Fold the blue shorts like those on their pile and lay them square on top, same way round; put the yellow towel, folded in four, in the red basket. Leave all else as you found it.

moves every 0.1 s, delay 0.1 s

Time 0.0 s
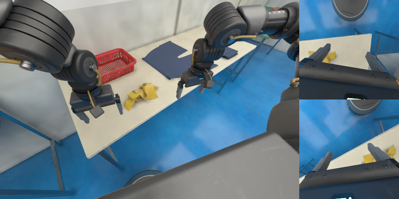C550 R547599341500600500405500468110e606521336 L458590306500600500405500468110e408488283 E482551

hold
B500500497
B500500490
B500500479
R501500500 B500500468
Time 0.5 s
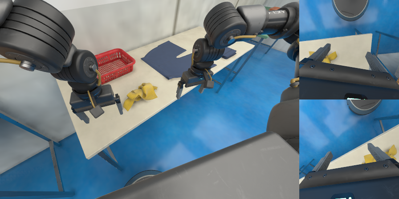C550 R547599341500600500405500468110e606521336 L459590306500600500405500468110e409488283 E482551

R502500500 B500500458
L502500500 B500500450
R501500499 B500500441
B500500434
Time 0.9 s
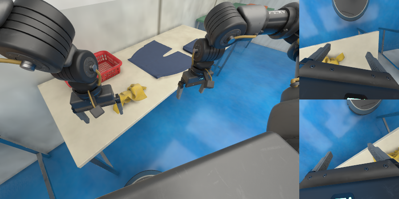C550 R547599341500600500405500468110e606521336 L459590306500600500405500468110e409488283 E482551

R501500499 B500500428
L501499500 B500500422
B500500419
B500500416
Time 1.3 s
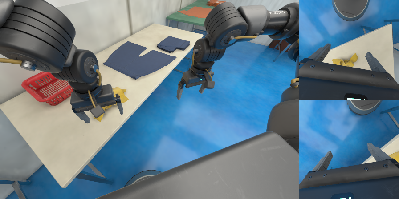C550 R547599341500600500405500468110e606521336 L459590306500600500405500468110e409488283 E482551

B500500414
B500500415
B500500417
B500500420
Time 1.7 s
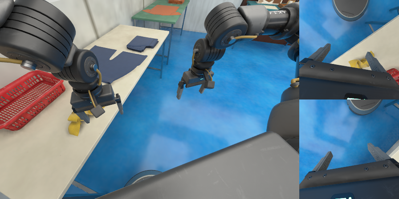C550 R547599341500600500405500468110e606521336 L459590306500600500405500468110e409488283 E482551

B500500424
B500500429
B500500435
B500500445
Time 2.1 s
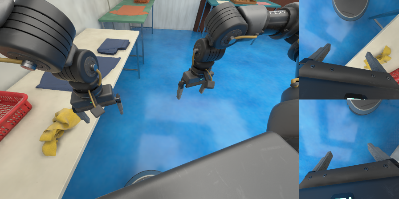C550 R547599341500600500405500468110e606522336 L459590306500600500405500468110e409488283 E482551

R499499500 B500500453
B500500463
R498499500 L498500499 B500500473
R498500500 B500500483
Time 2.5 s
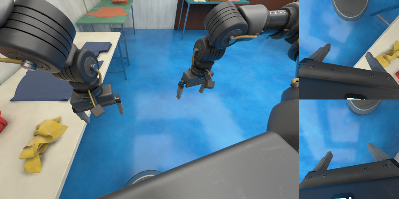C550 R547599341500600500405500468110e606521336 L459590306500600500405500468110e409488283 E482551

R498500500 B500500493
B503500499
B508500500
B514500500
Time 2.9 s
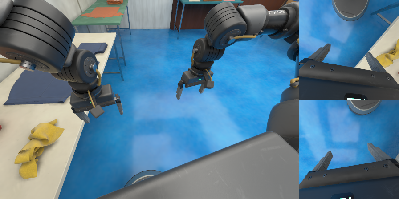C550 R546599342500600500405500468110e606521337 L458590306500600500405500468110e408488284 E482551

L499501502 B519500500
B525500501
B530500500
B536500500
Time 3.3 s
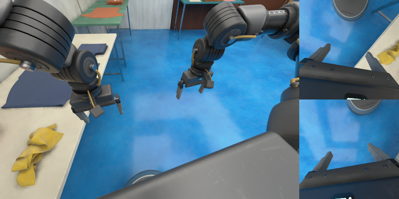C550 R546599342500600500405500468110e606521337 L458590306500600500405500468110e408488283 E482551

B540500500
B545500500
B549500500
B554500500
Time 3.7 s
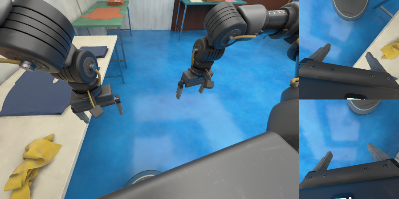C550 R546599342500600500405500468110e606521337 L458590306500600500405500468110e408488283 E482551

B558500500
B562500500
B565500500
B567500500
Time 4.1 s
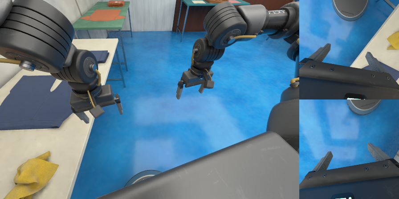C550 R547599341500600500405500468110e606521336 L458590306500600500405500468110e408488283 E482551

B571500500
B573500500
B576500500
B577500499
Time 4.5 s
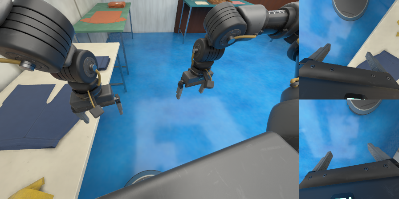C550 R547599341500600500405500468110e606521336 L458590306500600500405500468110e408488283 E482551

B578500499
B578500500
B578500500
B580500500
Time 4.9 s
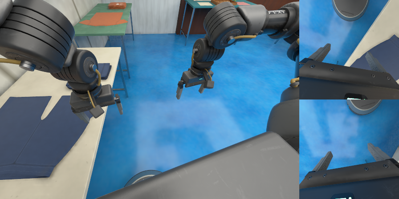C550 R546599342500600500405500468110e606521337 L458590306500600500405500468110e408488284 E482551

B577500500
B578500500
B575500500
B576500499
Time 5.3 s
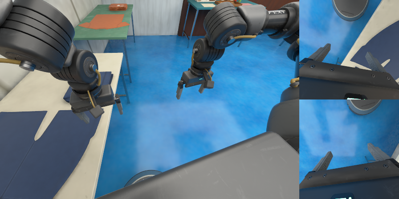C550 R547599341500600500405500468110e606521336 L458590306500600500405500468110e408488283 E482551

B573500500
B571500500
B567500500
B564500499
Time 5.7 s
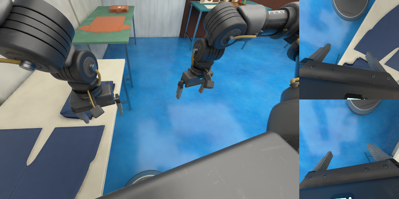C550 R547599341500600500405500468110e606521336 L458590306500600500405500468110e409488283 E482551

B561500500
B558500500
B553500500
B548500500
